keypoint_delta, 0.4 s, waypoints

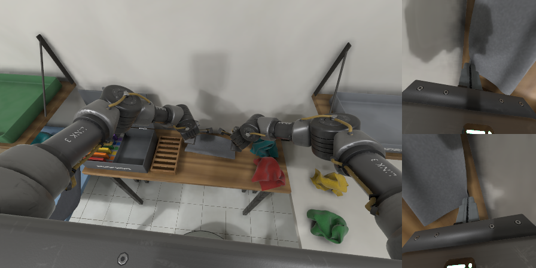R 172 747 490, 5 87 50, 18 -50 85, 2. L -38 746 530, 5 87 49, -19 49 -85, 2. Base. Head 6 54. Camera 780, 0 81 58, 100 0 0

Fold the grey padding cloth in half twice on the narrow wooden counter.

R501502501500497504499501497 L500502500501497503499501496 B500500500
